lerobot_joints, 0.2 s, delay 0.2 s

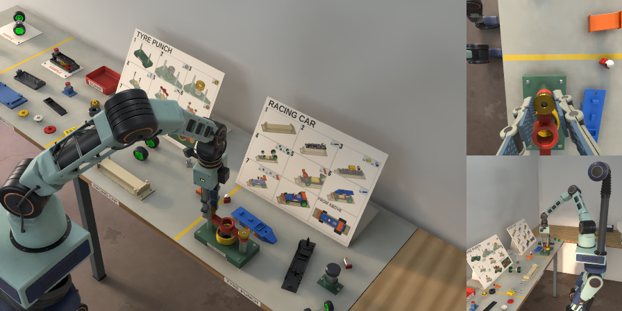R joints 65 44 47 111 -45 46 -94, 434 -219 112, 0 0 -100, 98 19 0, 31. Torso joints 398. Base. Camera -517 -988 1414, 60 44 -67, 60 -80 2
{"j1.pos": 65.0, "j2.pos": 43.6, "j3.pos": 47.3, "j4.pos": 110.6, "j5.pos": -44.5, "j6.pos": 46.2, "j7.pos": -93.8, "grip.pos": 22, "t1.pos": 397.6, "forward.pos": 0.0, "left.pos": 0.0, "turn_left.pos": 0.0}

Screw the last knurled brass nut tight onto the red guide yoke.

{"j1.pos": 64.7, "j2.pos": 43.3, "j3.pos": 46.7, "j4.pos": 110.8, "j5.pos": -44.3, "j6.pos": 45.5, "j7.pos": -91.9, "grip.pos": 15, "t1.pos": 397.6, "forward.pos": 0.0, "left.pos": -0.1, "turn_left.pos": 0.0}
